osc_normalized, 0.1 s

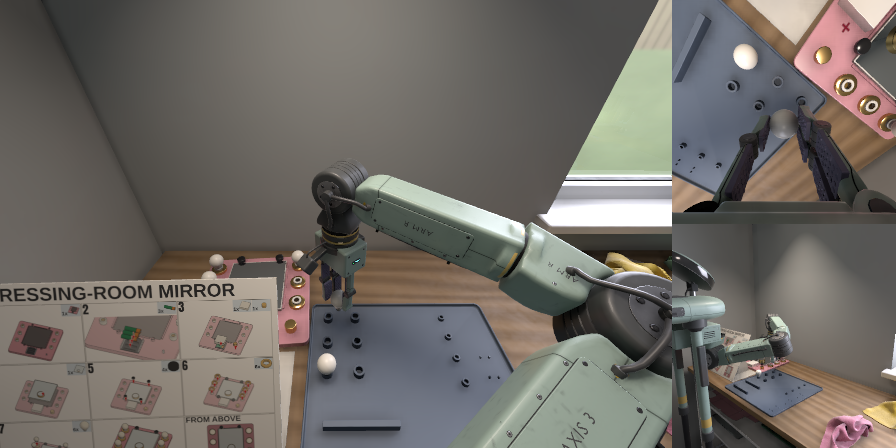R 615 -8 119, -1 0 -100, 77 64 0, 34. Base. Camera 245 -1 548, 82 0 -57, 0 -100 0

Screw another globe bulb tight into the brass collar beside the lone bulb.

[0.104, 0.071, -0.004, -0.001, 0.000, 0.281, 0.51, 0.000, 0.000, 0.000]
